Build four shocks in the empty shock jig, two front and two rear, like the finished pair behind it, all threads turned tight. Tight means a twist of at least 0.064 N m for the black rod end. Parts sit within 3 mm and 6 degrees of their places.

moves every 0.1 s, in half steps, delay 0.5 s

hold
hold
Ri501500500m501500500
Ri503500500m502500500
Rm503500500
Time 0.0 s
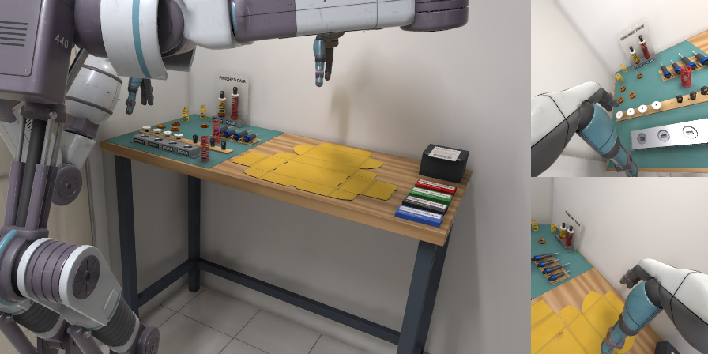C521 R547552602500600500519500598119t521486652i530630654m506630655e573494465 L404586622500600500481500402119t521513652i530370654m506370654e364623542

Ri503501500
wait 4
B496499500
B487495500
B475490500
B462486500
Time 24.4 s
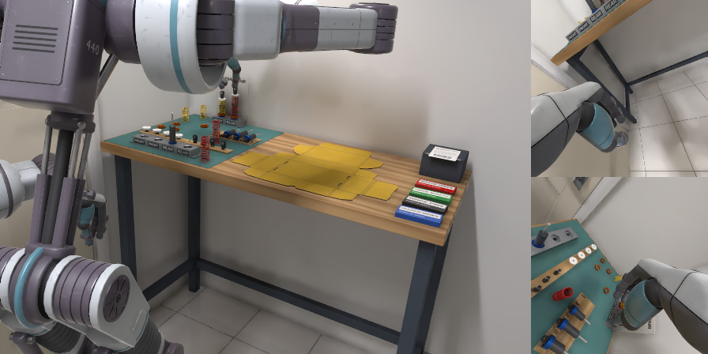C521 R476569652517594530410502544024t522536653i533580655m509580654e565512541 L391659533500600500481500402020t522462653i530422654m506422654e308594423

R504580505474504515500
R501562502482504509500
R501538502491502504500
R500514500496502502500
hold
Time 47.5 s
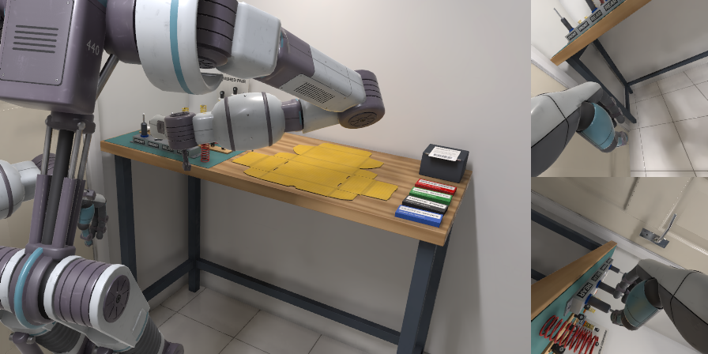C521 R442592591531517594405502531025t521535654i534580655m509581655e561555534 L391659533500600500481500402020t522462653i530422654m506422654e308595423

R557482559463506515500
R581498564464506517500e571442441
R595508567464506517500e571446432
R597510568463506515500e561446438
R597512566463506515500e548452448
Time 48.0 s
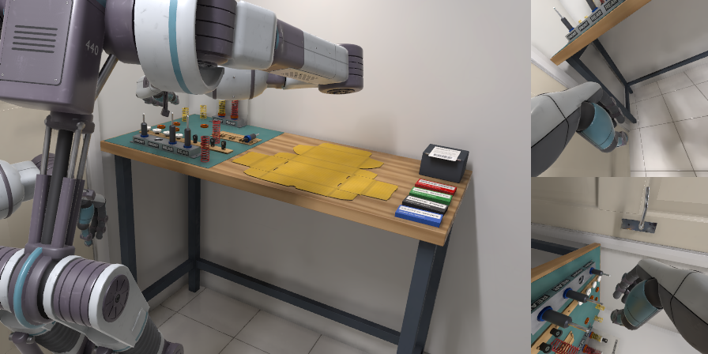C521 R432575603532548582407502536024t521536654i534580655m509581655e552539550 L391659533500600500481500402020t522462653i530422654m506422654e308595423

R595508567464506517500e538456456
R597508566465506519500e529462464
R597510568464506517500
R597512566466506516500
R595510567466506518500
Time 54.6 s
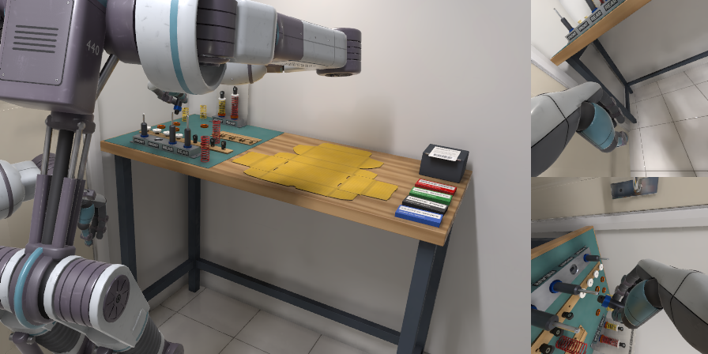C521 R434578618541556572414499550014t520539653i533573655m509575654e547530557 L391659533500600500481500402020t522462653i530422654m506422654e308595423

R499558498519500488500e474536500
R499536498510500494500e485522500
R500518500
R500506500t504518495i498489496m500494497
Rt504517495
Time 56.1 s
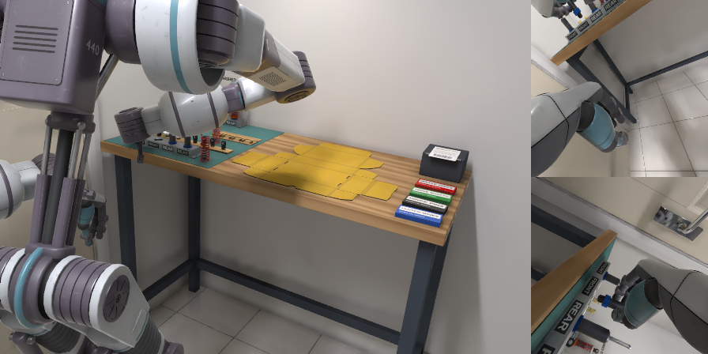C521 R420596613550514586414500550014t521539653i533573655m509575654e521549567 L391659533500600500481500402020t522462653i530422654m506422654e308595423

R498514501t504521494i498487495m499492497
R500512500t504523493i497486495m499491496
R500508500t504524492
R500502500
hold
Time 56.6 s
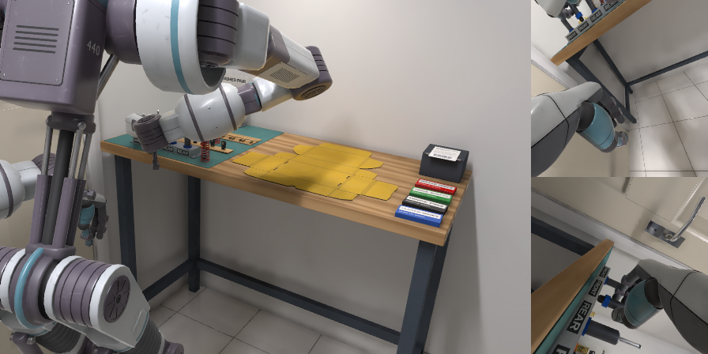C521 R420599612532513594406494533014t521539653i534573655m509575654e531545564 L391659533500600500481500402020t522462653i530422654m506422654e308595423

hold
R500506500
R500510500
R500514500
R500512500t503518495i498489496m500493497
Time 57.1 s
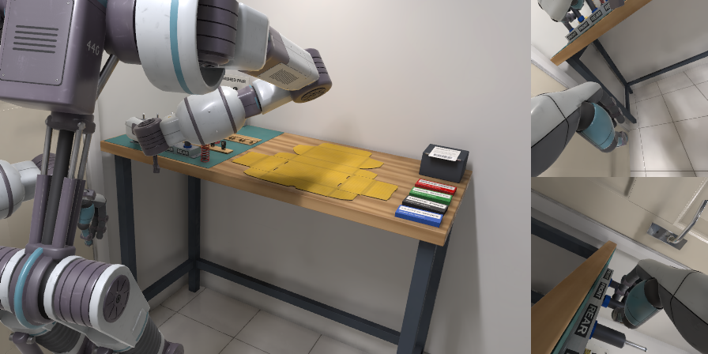C521 R420602612531514594406494532014t521539653i534573655m509574654e531546563 L391659533500600500481500402020t522462653i530422654m506422654e308595423

Rt501506499i499496499m500498499
Rt500499500i500501500m500501500
hold
Ri500501500m500501500
Rt500500499i500501500m500501500
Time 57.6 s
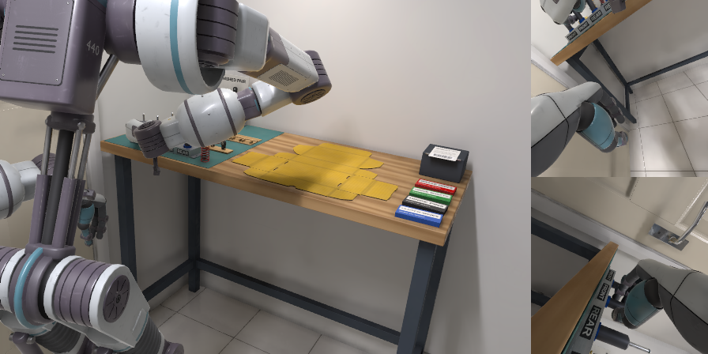C521 R420604612531514594406494532014t521539653i534573655m509574654e531548563 L391659533500600500481500402020t522462653i530422654m506422654e308595423

Rt500498500i500503500m500503500
Rt501496500i500507500m500506500
Ri500506499m500505500
Rt501499500m500502501
Rt500501500i500501500
Rm500499500
hold
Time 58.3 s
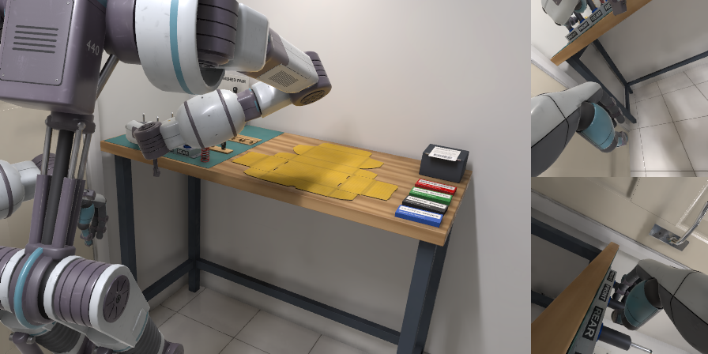C521 R420604612531514594406494532019t521537653i534575655m509577654e531548563 L391659533500600500481500402020t522462653i530422654m506422654e308595423

hold
R496486491e497490503
R494470481e498484505
R490454472e499482507
R490446470498500501500e497484508
R491444489491506504500e493480509
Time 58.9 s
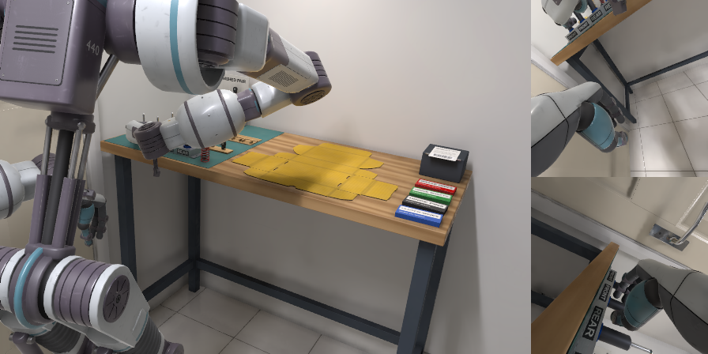C521 R420604612531514594406494532026t521535653i534581655m509581654e531548563 L391659533500600500481500402020t522462653i530422654m506422654e308595423

R494448511483514507500e489478511
R494452528478520509500e486478514
R497456534474520511500e486480512
R497456536475520513500e489480511
R499454535475520513500e489480511
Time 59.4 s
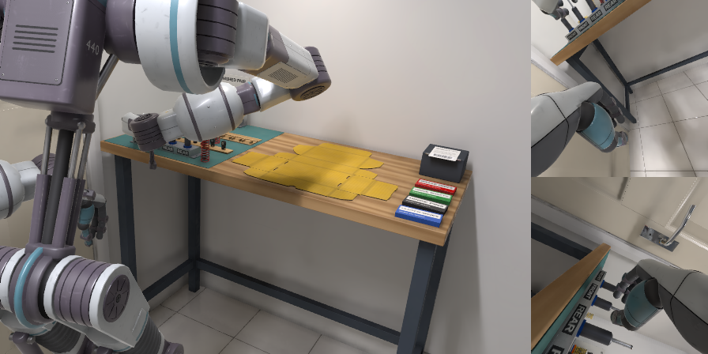C521 R418596607531514594405494532026t521535654i534581655m509581654e530545564 L391659533500600500481500402020t522462653i530422654m506422654e308595423

R498458531477520514500e489484511
R498466527481516512500e490488508
R499474520486510508500
R501486513493506505500
R500492506
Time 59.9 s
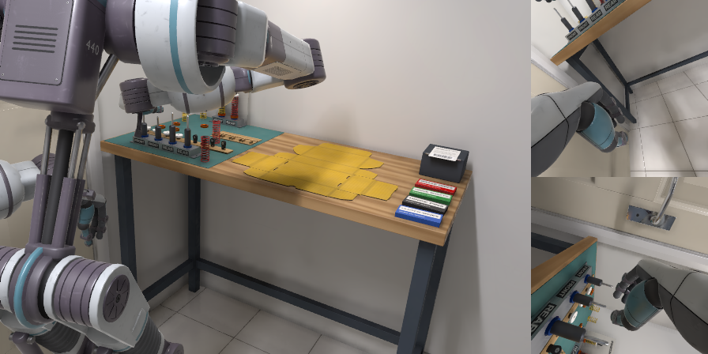C521 R418584613543535583412494548026t521535654i534581655m509581654e528539567 L391659533500600500481500402020t522462653i530422654m506422654e308595423

R501498502500502500500
hold
R500500500500500500500
hold
Rt500495501i499507502m500496497
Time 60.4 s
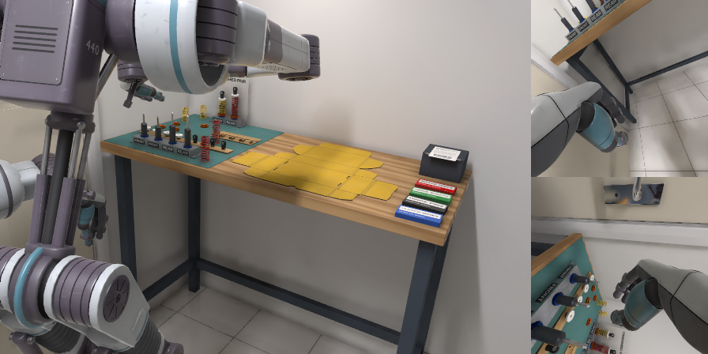C521 R418577618549551571419495559026t521535653i534581655m509581654e526536569 L391659533500600500481500402020t522462653i530422654m506422654e308595423

Rt500481502i497523503m498482483
Rt500465502i493537501m499473460
Rt500460498i490538496m500478452
Rt500468496i491527495m501491461
Ri494513496m501499481
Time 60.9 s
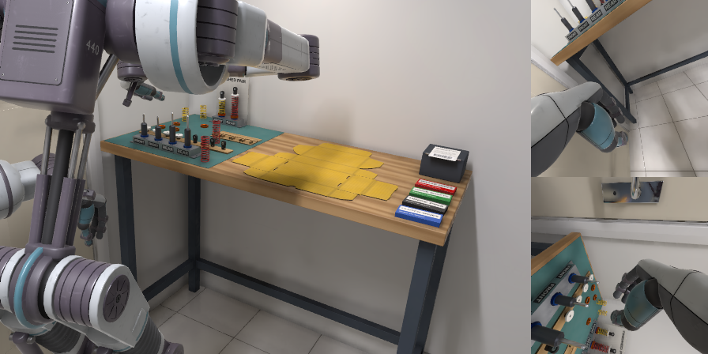C521 R418576619549551570420495559026t521535654i534581655m509581654e525536569 L391659533500600500481500402020t522462653i530422654m506422654e308595423

Rm500499493
Rm500501494
hold
Re497472508
R500502500e493444514
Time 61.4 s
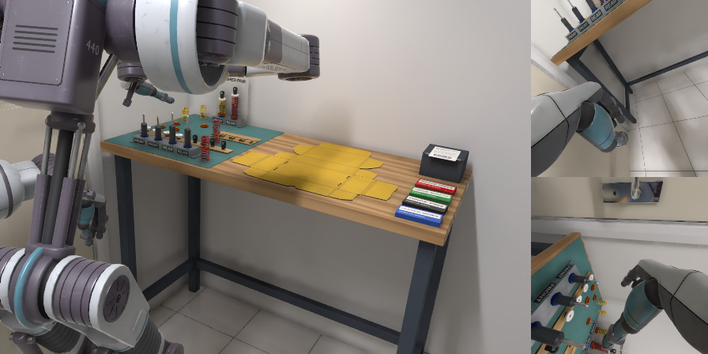C521 R418576619549551571420495559079t521491653i523627654m508553601e525536569 L391659533500600500481500402020t522462653i530422654m506422654e308595423

Re489432515
Re488434513
Re488434513
Re481436512
Re488454507
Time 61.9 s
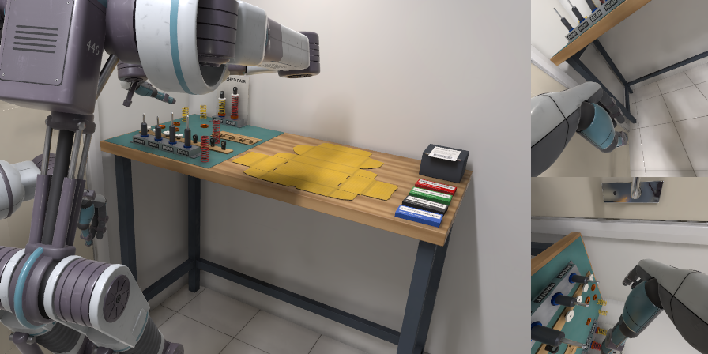C521 R418576619549551571420495559085t521486652i522629653m508554593e525534570 L391659533500600500481500402020t522462653i530422654m506422654e308595423

hold
hold
hold
hold
R500506522490510508500t500507502i500498501
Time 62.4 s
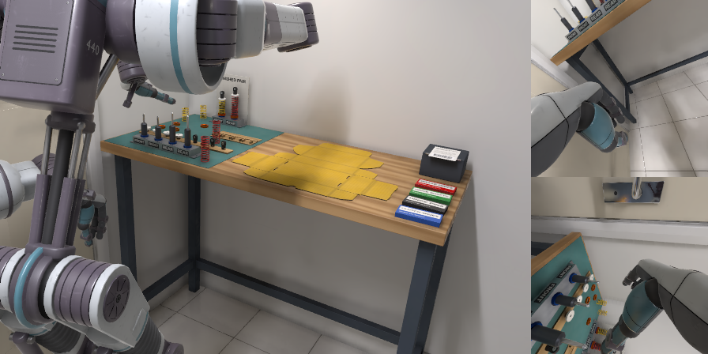C521 R418577619549551571420495559086t521486652i522629653m508554593e522517573 L391659533500600500481500402020t522462653i530422654m506422654e308595423

R500514541482520518500t501511502i500495502
R502520551479524522500t501514501i500492501e498526501
R502520551479524522500t500512500i500490501e496522502
R501518549479524522500t500510500i500490500e494524500
R501516549479524522500t500509500i500493499e496528500
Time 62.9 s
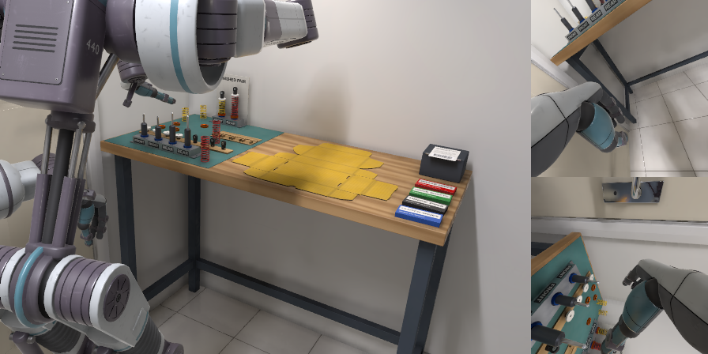C521 R418577619549552570420495560085t521486652i522629653m508554593e521514573 L391659533500600500481500402020t522462653i530422654m506422654e308594423

R501518549481524523500t500509499i500493499e496528500
R503522549482522525500t500510495i500492500e499530498
R504518550487522525500t501511487i500490496
R505520550487524527500t502511483i500489491
R505520550488524529500t502507485i502490485
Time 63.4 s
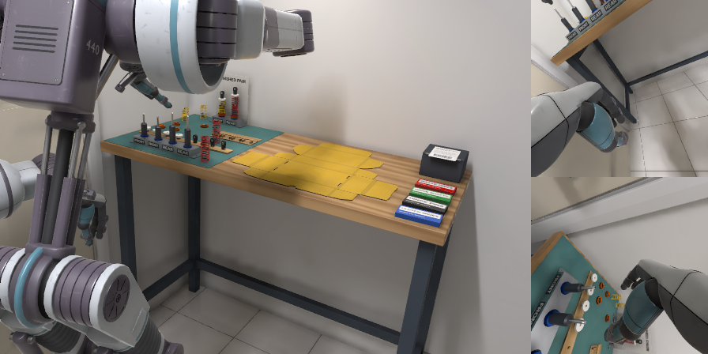C521 R418582631550573546437494577060t522504653i522615655m508554593e520521574 L391659533500600500481500402020t522462653i530422654m506422654e308595423

R506520547488524529500t501504491i503491484
R506522547489524526500t500505496i502492489e496530495
R505522548490524528500t500507498i499499504m500500499e494528496
R505522548493524529500t500500499i500501500m501500500
R506524547494524528500t500501500i500498498
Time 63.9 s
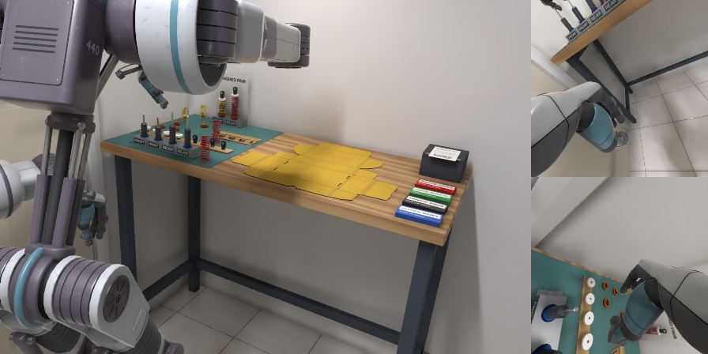C521 R418588643539589523457495590035t523522639i522599649m508554593e519529573 L391659533500600500481500402020t522462653i530422654m506422654e308595423

R506522547497524529500t500499502i501496496m500500499
R506520545500524530500t501507498i502491495m500500496
R507522543500524530500t500501500i500501499m499500500e502536488
R508522544500524530500i500501499m500500502e500532489
R506522541499522529500t500497501
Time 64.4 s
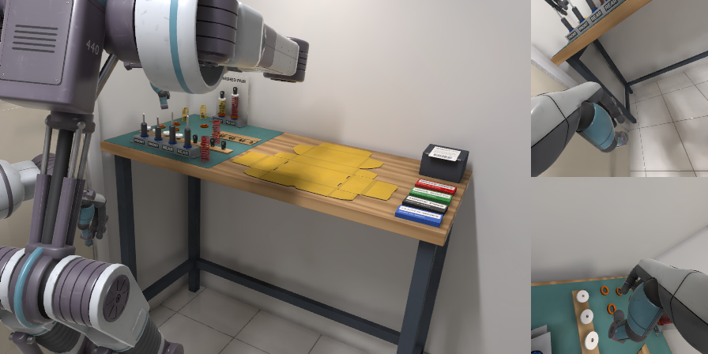C521 R419595655518598507479496598026t524527633i524592639m509554593e518538572 L391659533500600500481500402020t522462653i530422654m506422654e308594423

R503520533499518524500m500500501
R503514523501512517500t500499500
R502506514502508510500
R500502506
hold
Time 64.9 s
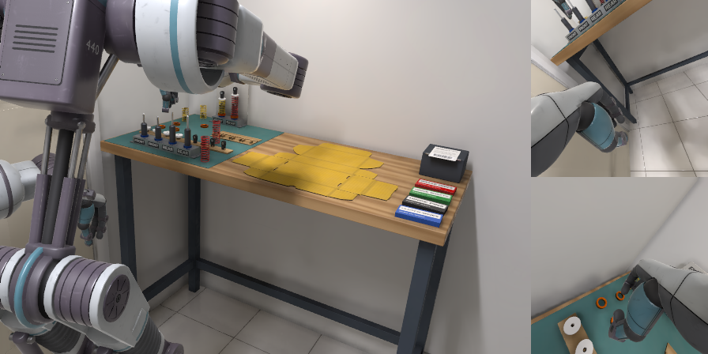C521 R420600667492600504503497600023t524529633i525589635m508554593e517547570 L391659533500600500481500402020t522462653i530422654m506422654e308594423

hold
hold
hold
R487520499
R474538500
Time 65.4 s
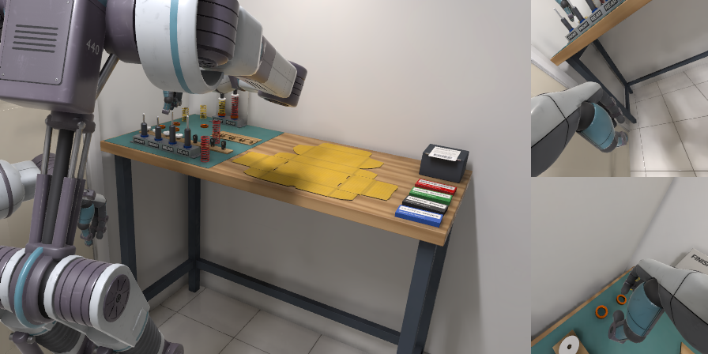C521 R420603672481598505511498599024t524528633i525589635m508554593e516553568 L391659533500600500481500402020t522462653i530422654m506422654e308594423

R467548498
R471544499e474516504
R482542499500502500500
R493536499
R499528498
R500520500
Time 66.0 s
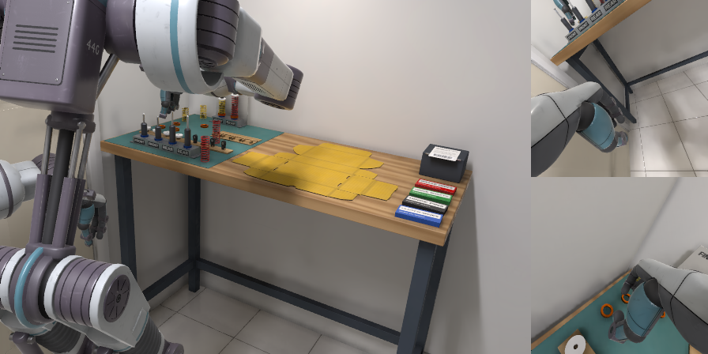C521 R416608672481598504511498599024t524528633i525589635m508554593e513555568 L391659533500600500481500402020t522462653i530422654m506422654e308594423

R500510500
hold
hold
Rt500502500i500499500
Rt500505500i500496500
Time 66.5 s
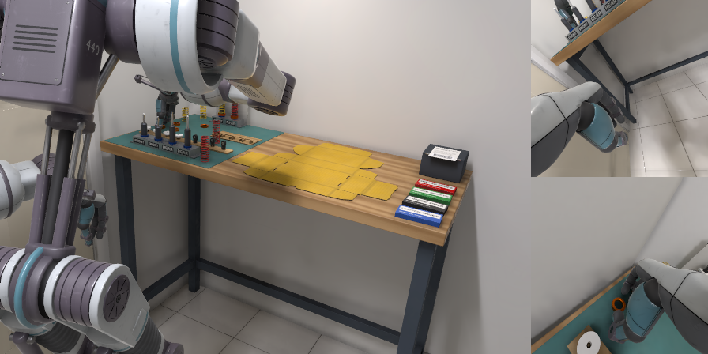C521 R413617671481598505512498599024t524528633i525589635m508554593e509559568 L391659533500600500481500402020t522462653i530422654m506422654e308595423

hold
Ri501496501
Rt500502500i501496501
Ri501495500
Rt500502500i500495500
Rt500502500i500495500
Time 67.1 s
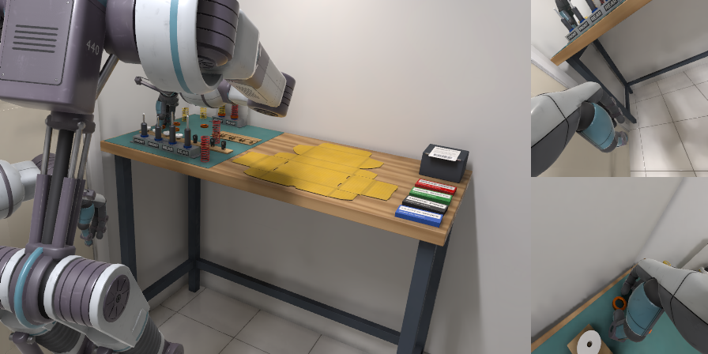C521 R413618671481598505512498599020t524530633i525587635m508554593e509560568 L391659533500600500481500402020t522462653i530422654m506422654e308594423

Rt500503500i500495500
Rt500500499i500499499m500500499
Rt500502498i500498498m500500496
hold
Rt500504499i500496499m500500496
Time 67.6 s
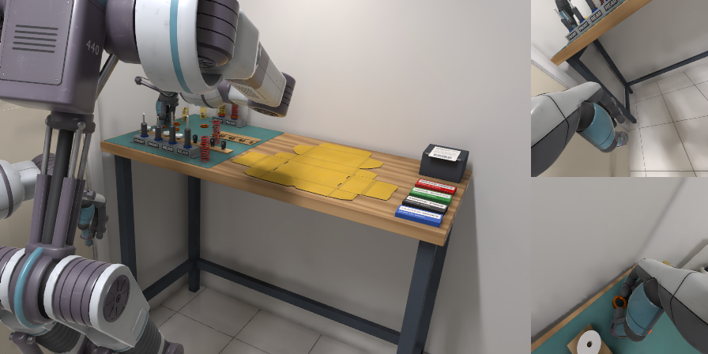C521 R413618671481598505512498599013t524534633i526580635m508554593e509560568 L391659533500600500481500402020t522462653i530422654m506422654e308594423

Ri501496499m500500496
Rm500500496
Rm500500496
Rm500500496
R498500501
R498492501m500501497
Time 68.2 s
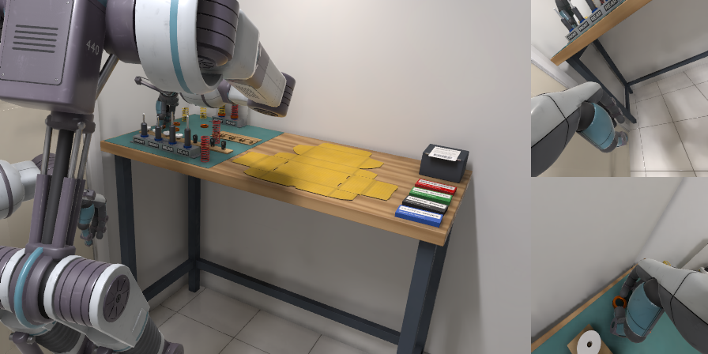C521 R413618671481598505512498599012t524535633i526579635m508554589e509560568 L391659533500600500481500402020t522462653i530422654m506422654e308594423

R500480500
R500464496
R500448485500502500500t500501499i500498499e514474507
R496442454500506500500m500499502e526478500
R494440422499512498500m500499503e532486493
